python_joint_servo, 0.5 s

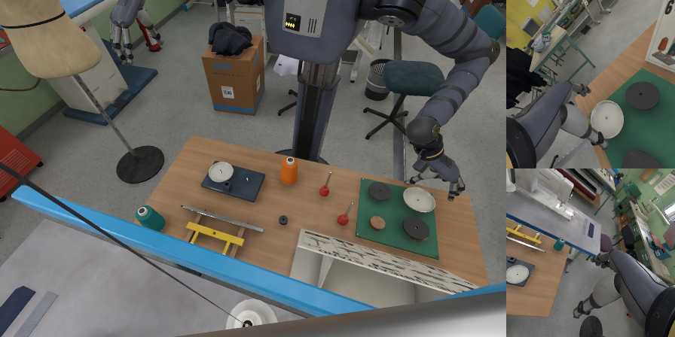R joints 7 121 1 130 92 -49 48, 431 -332 444, 0 0 -100, 100 0 0, 96, tips 15 -12 123, 21 106 124, 4 106 125, -13 107 122, -28 104 102. L joints -50 43 19 126 6 -92 110, 205 516 98, 0 3 -100, 8 -100 -3, 96, tips 15 12 123, 23 -106 124, 6 -107 125, -10 -40 66, -21 -39 59. Torso joints 798. Base. Camera 804 303 758, -47 -37 -80, -55 83 -6
right.servo_j([0.127, 2.107, 0.013, 2.277, 1.600, -0.853, 0.844])
right.gripper.move(0.096)
right.move_thumb(0.015, -0.012, 0.123)
right.move_index(0.021, 0.106, 0.124)
right.move_middle(0.004, 0.106, 0.125)
right.move_ring(-0.013, 0.107, 0.122)
right.move_little(-0.028, 0.104, 0.102)
left.servo_j([-0.875, 0.756, 0.336, 2.203, 0.105, -1.599, 1.922])
left.gripper.move(0.096)
left.move_thumb(0.015, 0.012, 0.123)
left.move_index(0.023, -0.106, 0.124)
left.move_middle(0.006, -0.107, 0.125)
left.move_ring(-0.010, -0.040, 0.066)
left.move_little(-0.021, -0.039, 0.059)
torso.move(0.798)
base.move(0.000, 0.000, 0.000)

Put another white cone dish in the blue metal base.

right.servo_j([0.130, 2.106, 0.010, 2.278, 1.599, -0.853, 0.844])
left.servo_j([-0.779, 0.715, 0.178, 2.028, 0.005, -1.480, 1.965])
left.gripper.move(0.091)
left.move_thumb(0.015, 0.005, 0.124)
left.move_index(0.023, -0.098, 0.125)
left.move_middle(0.006, -0.102, 0.125)
left.move_ring(-0.010, -0.040, 0.065)
